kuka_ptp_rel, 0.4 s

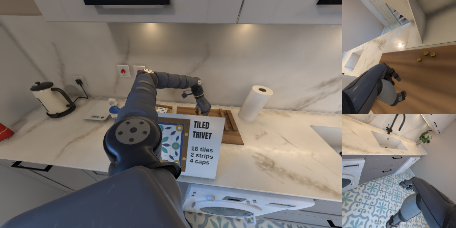R joints 13 63 27 121 68 -103 16, 425 -439 278, 0 0 -100, 100 0 0, 96, tips 15 -12 123, 21 106 124, 4 106 125, -13 107 122, -28 104 102. L joints 85 75 -104 71 128 -65 -96, 489 500 63, 6 12 -99, -23 97 11, 17, tips 15 -24 124, 15 -70 125, 6 -44 74, -10 -40 66, -22 -39 60. Torso joints 822. Base. Head 66 43. Camera 84 76 598, 30 67 -68, 91 -41 0

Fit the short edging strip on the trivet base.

L: PTP_REL {A1 -1.60, A2 -8.96, A3 1.97, A4 -7.65, A5 0.74, A6 7.10, A7 16.51}
